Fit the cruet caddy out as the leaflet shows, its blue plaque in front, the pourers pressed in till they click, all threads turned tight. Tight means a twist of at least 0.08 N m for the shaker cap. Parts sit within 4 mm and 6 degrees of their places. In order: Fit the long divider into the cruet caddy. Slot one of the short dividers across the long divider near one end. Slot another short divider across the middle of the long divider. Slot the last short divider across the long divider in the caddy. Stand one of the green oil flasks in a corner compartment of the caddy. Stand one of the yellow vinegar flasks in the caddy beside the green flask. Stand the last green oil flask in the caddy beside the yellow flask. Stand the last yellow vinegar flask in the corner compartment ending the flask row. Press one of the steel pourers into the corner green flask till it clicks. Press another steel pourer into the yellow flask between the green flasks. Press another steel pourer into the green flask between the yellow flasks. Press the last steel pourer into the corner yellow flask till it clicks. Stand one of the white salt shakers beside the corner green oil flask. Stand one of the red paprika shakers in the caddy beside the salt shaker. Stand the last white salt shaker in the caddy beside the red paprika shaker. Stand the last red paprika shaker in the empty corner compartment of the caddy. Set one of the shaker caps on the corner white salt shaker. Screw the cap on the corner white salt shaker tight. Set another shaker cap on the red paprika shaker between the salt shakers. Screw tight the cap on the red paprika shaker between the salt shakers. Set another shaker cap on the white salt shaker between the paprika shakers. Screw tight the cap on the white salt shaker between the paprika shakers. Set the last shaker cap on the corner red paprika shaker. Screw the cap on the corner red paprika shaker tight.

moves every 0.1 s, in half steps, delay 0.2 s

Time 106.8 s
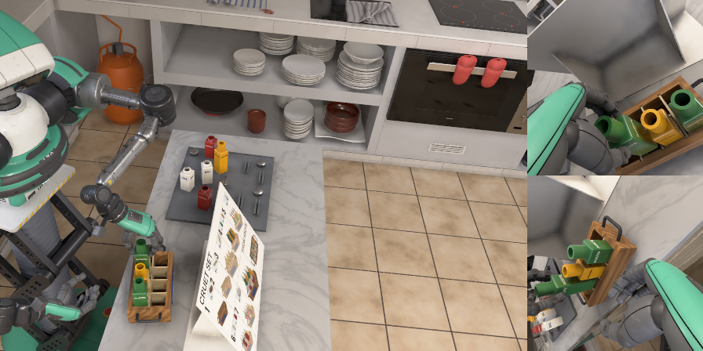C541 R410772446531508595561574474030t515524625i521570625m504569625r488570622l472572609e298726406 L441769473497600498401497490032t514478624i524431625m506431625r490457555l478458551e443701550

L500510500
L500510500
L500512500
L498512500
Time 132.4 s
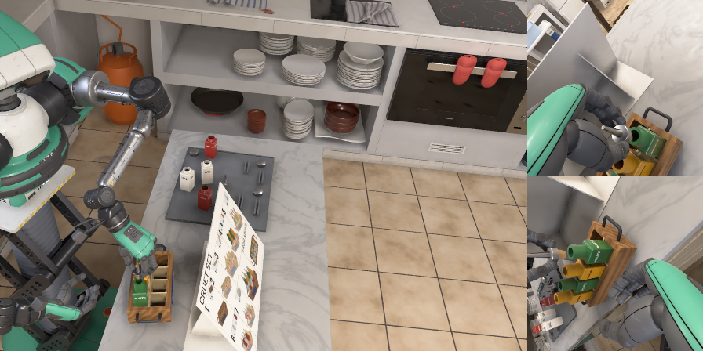C541 R410772446531508595561574474030t515524625i521570625m504569625r488570622l472572609e298726406 L443761450500600500410500543018t515472624i524439626m506439626r490457556l478458551e439690542

L500504498
L501506496498500500500
L499508494
L499506496
L499506498
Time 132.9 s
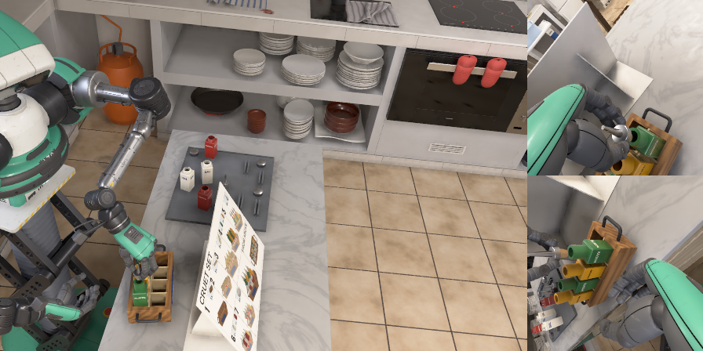C541 R410772446531508595561574474030t515524625i521570625m504569625r488570622l472572609e298726406 L443762450500600499409501543018t515472624i524439626m506439626r490457556l478458551e439691542

L500506500
L500508500
L500510500
L500512500
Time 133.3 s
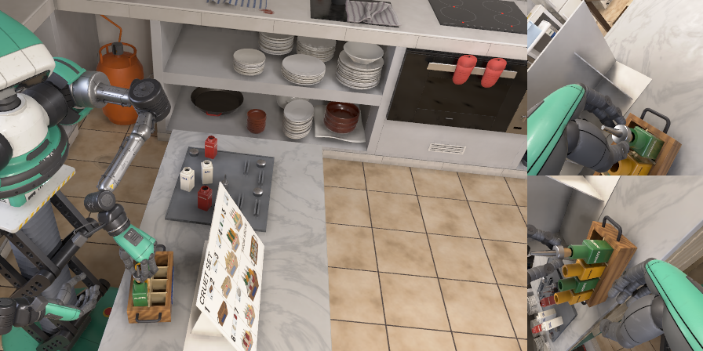C541 R410772446531508595561574474030t515524625i521570625m504569625r488570622l472572609e298726406 L443763449500600499409501543018t515472624i524439626m506439626r490457556l478458551e439692541

L500510500
hold
hold
hold
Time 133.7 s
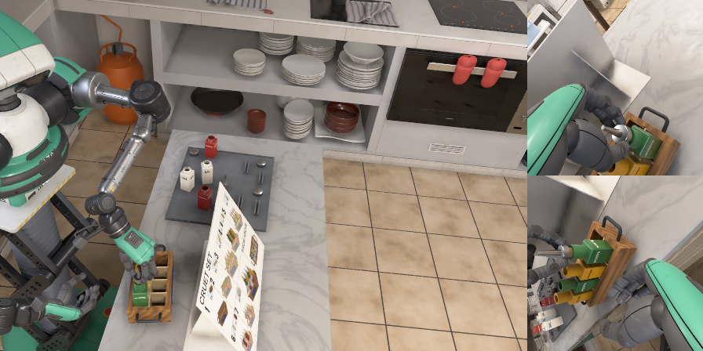C541 R410772446531508595561574474030t515524625i521570625m504569625r488570622l472572609e298726406 L443765449500600499410501543018t515472624i524439626m506439626r490457556l478458551e439693541

L500502500498500500500
L500506500
L500510500
L500512500
L500512500500500498500
L500512502
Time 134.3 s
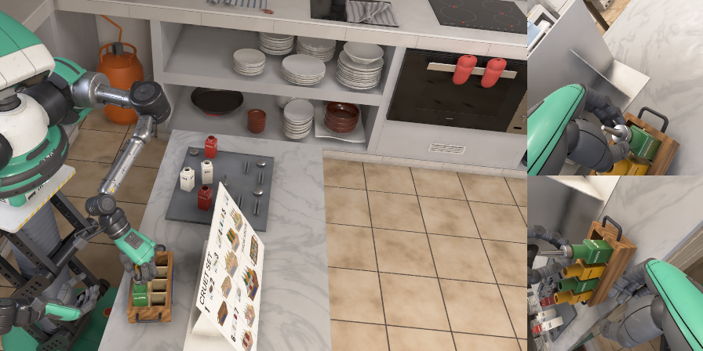C541 R410772446531508595561574474030t515524625i521570625m504569625r488570622l472572609e298726406 L443766449500600498410501543018t515472624i524439626m506439626r490457556l478458551e440694541

L500516502t504481495i497514495
L501520502t504478494i497515494m500505498
L501524502t504476493i497516494m500506498
L501528502
